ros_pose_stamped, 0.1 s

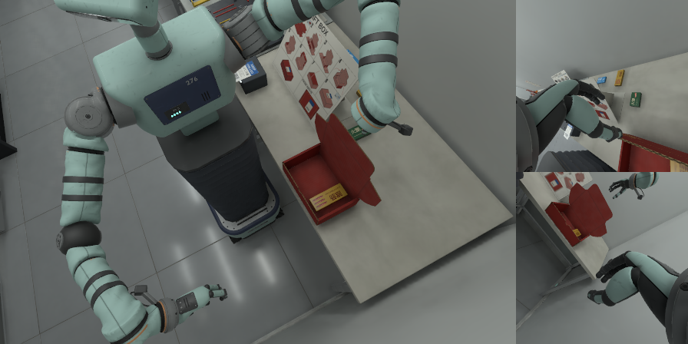R 550 -184 1130, 18 17 -97, 0 98 17, 26, tips 13 20 104, 17 59 106, 3 59 105. L 364 386 1199, 0 0 -100, 71 -71 0, 60, tips 13 -3 104, 18 -75 105, 3 -76 105. Base. Camera 624 -7 1859, -39 10 -92, 48 87 -11
right_pose: {position: {x: 0.5499, y: -0.1835, z: 1.1305}, orientation: {x: 0.009, y: 0.992, z: 0.087, w: 0.088}}
right_gripper: {position: 0.0261}
right_thumb: {thumb_x: 0.0127, thumb_y: 0.0200, thumb_z: 0.1043}
right_index: {index_x: 0.0173, index_y: 0.0586, index_z: 0.1056}
right_middle: {middle_x: 0.0032, middle_y: 0.0589, middle_z: 0.1050}
left_pose: {position: {x: 0.3641, y: 0.3858, z: 1.1986}, orientation: {x: 0.924, y: 0.382, z: -0.002, w: 0.001}}
left_gripper: {position: 0.0599}
left_thumb: {thumb_x: 0.0131, thumb_y: -0.0029, thumb_z: 0.1044}
left_index: {index_x: 0.0182, index_y: -0.0753, index_z: 0.1053}
left_middle: {middle_x: 0.0034, middle_y: -0.0756, middle_z: 0.1052}
base: {forward: 0.0000, left: 0.0000, turn_left: 0.000}

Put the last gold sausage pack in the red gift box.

right_pose: {position: {x: 0.5506, y: -0.1795, z: 1.1312}, orientation: {x: 0.009, y: 0.992, z: 0.085, w: 0.088}}
right_gripper: {position: 0.0262}
right_thumb: {thumb_x: 0.0128, thumb_y: 0.0202, thumb_z: 0.1046}
right_index: {index_x: 0.0173, index_y: 0.0584, index_z: 0.1051}
right_middle: {middle_x: 0.0033, middle_y: 0.0584, middle_z: 0.1054}
left_pose: {position: {x: 0.3565, y: 0.4418, z: 1.1835}, orientation: {x: 0.906, y: 0.422, z: -0.002, w: 0.000}}
left_gripper: {position: 0.0723}
left_thumb: {thumb_x: 0.0131, thumb_y: 0.0034, thumb_z: 0.1044}
left_index: {index_x: 0.0182, index_y: -0.0816, index_z: 0.1052}
left_middle: {middle_x: 0.0034, middle_y: -0.0815, middle_z: 0.1051}
